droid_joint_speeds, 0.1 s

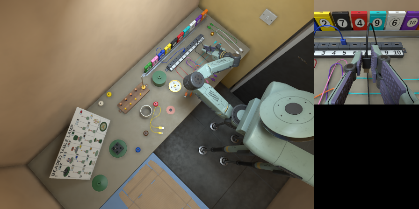R joints 0 112 97 128 -49 -97 65, 601 -389 126, 83 -21 -51, -26 -97 -1, 16. Torso joints 608. Base. Camera 564 418 1440, 10 -21 -97, -87 -49 1

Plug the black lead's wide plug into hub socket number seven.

[0.07, 0.01, 0.51, -0.01, 0.85, -0.06, -0.26, 0.93, 0.000, 0.000, 0.000, 0.00]
